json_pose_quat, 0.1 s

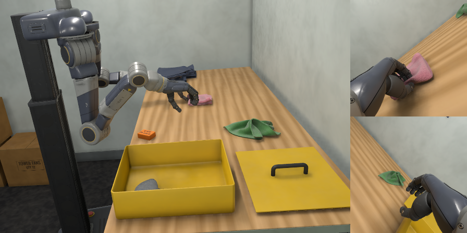R 444 -270 211, 33 8 -94, 91 23 34, 44, tips 15 17 124, 21 77 125, 4 76 125, -12 77 122, -27 79 109. L 589 323 18, 49 -12 -86, -84 19 -50, 9, tips 16 -38 122, 21 -62 125, 4 -63 125, -13 -60 122, -28 -60 109. Base. Camera 233 -1414 639, 13 92 -38, 98 -18 -8
{"right": {"position": [0.444, -0.270, 0.211], "rotation": [0.105, 0.606, 0.776, 0.137], "gripper": 0.044, "thumb": [0.015, 0.017, 0.124], "index": [0.021, 0.077, 0.125], "middle": [0.004, 0.076, 0.125], "ring": [-0.012, 0.077, 0.122], "little": [-0.027, 0.079, 0.109]}, "left": {"position": [0.589, 0.323, 0.018], "rotation": [0.162, -0.602, 0.755, -0.205], "gripper": 0.009, "thumb": [0.016, -0.038, 0.122], "index": [0.021, -0.062, 0.125], "middle": [0.004, -0.063, 0.125], "ring": [-0.013, -0.060, 0.122], "little": [-0.028, -0.060, 0.109]}, "base": [0.000, 0.000, 0.000]}

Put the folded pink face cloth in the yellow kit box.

{"right": {"ring": [-0.013, 0.077, 0.122], "little": [-0.027, 0.080, 0.109]}, "left": {"position": [0.589, 0.323, 0.017], "rotation": [0.160, -0.602, 0.755, -0.205], "gripper": 0.000, "thumb": [0.016, -0.046, 0.120], "index": [0.021, -0.055, 0.123], "middle": [0.004, -0.058, 0.124], "ring": [-0.013, -0.057, 0.122], "little": [-0.028, -0.059, 0.109]}}
